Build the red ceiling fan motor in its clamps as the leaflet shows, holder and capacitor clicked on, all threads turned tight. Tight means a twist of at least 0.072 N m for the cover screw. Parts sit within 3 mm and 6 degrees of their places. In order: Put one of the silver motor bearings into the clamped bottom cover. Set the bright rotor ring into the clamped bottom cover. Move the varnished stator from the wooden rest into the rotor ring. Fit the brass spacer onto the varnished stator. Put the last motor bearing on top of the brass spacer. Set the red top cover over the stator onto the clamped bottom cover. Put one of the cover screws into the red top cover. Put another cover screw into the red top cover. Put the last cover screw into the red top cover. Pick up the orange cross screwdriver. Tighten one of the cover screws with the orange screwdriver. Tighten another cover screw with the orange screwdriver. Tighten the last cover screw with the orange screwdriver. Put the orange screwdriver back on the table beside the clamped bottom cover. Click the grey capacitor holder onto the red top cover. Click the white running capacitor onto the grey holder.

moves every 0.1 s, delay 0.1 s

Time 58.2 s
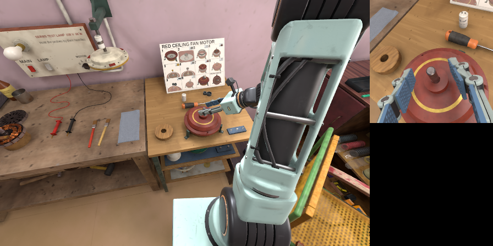C552 R526627375440568541557500582057e538510303

R540509492487495480500
R544523491487495478500
R543532491487495477500
R542535491487495476500
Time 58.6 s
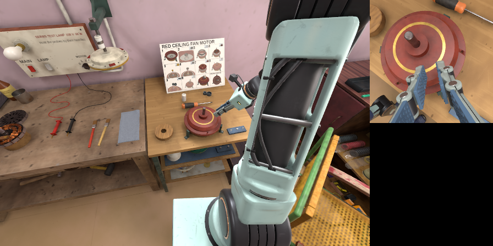C552 R543632372461589524551500586020e535509301

R538538492487495476500
R533539493488495477500
R523534495491496481500
R513526497493497486500
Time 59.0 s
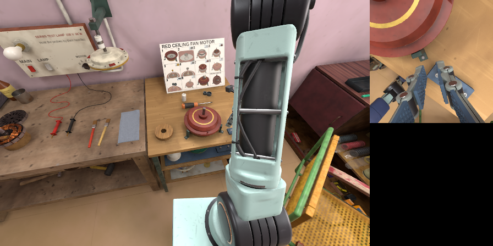C552 R558648369491599505545500589020e528516313

R505514498
R502505499499499497500
hold
hold
